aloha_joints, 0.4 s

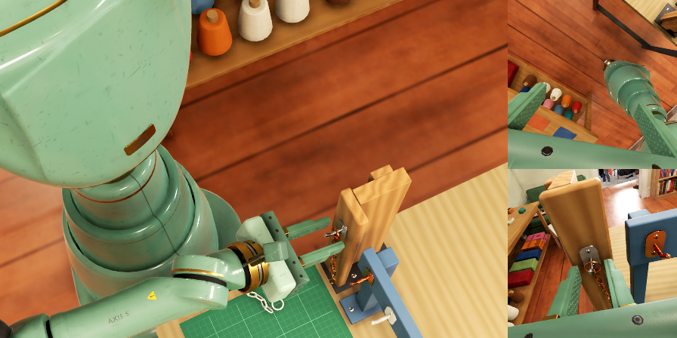R joints 48 27 -70 101 -126 28 -17, 453 78 232, 32 88 -35, 94 -34 -1, 30. L joints 20 111 -4 122 151 -113 65, 291 422 422, 0 0 -100, 0 -100 0, 110. Torso joints 497. Base. Camera 629 -251 1306, -28 28 -92, 72 69 -1
[0.345, 1.929, -0.064, 2.126, 2.643, -1.965, 1.138, 1.00, 0.842, 0.476, -1.230, 1.769, -2.192, 0.492, -0.289, 0.27, 0.497, 0.000, 0.000, 0.000]

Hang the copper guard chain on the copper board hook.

[0.345, 1.929, -0.064, 2.126, 2.643, -1.965, 1.137, 1.00, 0.843, 0.455, -1.231, 1.746, -2.199, 0.491, -0.289, 0.27, 0.497, 0.000, 0.000, 0.000]
